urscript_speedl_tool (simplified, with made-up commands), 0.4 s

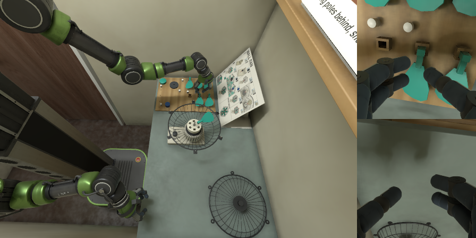R -146 769 36, 34 94 6, -18 1 98, 34, tips 0 -26 146, 12 25 146, -12 25 147. L 146 792 682, -13 99 1, 99 13 -3, 15, tips 0 17 145, 12 -15 147, -12 -15 147. Base. Camera 877, 0 86 51, 100 0 0

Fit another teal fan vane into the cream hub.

right: speedl(in_tool([0.000, 0.000, 0.000, 0.00, 0.00, 0.00]), a=5)
right: rq_move(186)
right: set_thumb([0.000, 0.000, 0.000])
right: set_index([0.000, 0.000, 0.000])
right: set_middle([0.000, 0.000, 0.000])
left: speedl(in_tool([-0.001, 0.003, 0.048, 0.01, 0.04, 0.07]), a=5)
left: rq_move(210)
left: set_thumb([0.000, 0.010, 0.000])
left: set_index([0.000, -0.011, 0.000])
left: set_middle([0.000, -0.010, 0.000])
set_base([0.000, 0.000, 0.000])
